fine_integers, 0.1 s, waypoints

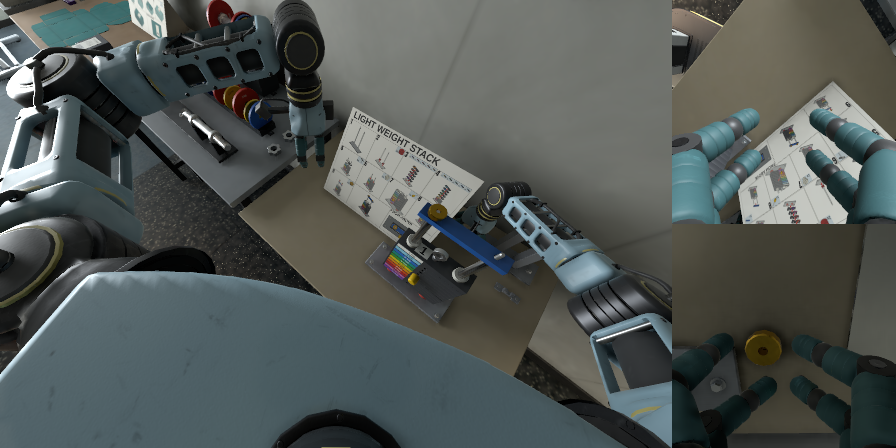R 542 -265 37, 1 0 -100, 37 93 0, 43, tips 19 -45 131, 19 14 127, -19 12 127, -19 -14 127. L 443 201 328, 0 1 -100, 91 41 0, 37, tips 19 27 131, 19 -26 131, -19 -27 131, -19 26 131. Base. Camera 113 22 714, 42 15 -90, 34 -94 0
54221,-26466,3731,5953,30783,-35,4271,1884,-4526,13097,1857,1365,12750,-1857,1235,12733,-1857,-1362,12691,44280,20080,32803,-17064,-26327,-68,3658,1892,2653,13108,1857,-2625,13115,-1857,-2661,13088,-1857,2609,13096,0,0,0

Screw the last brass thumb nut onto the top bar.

54016,-26738,3900,5483,30880,-38,3912,1884,-3326,13097,1857,2165,13150,-1857,2235,13134,-1857,-2162,13091,44262,20028,32819,-17065,-26328,-72,3650,1897,2648,13112,1857,-2616,13121,-1857,-2626,13082,-1857,2574,13089,-50,71,3
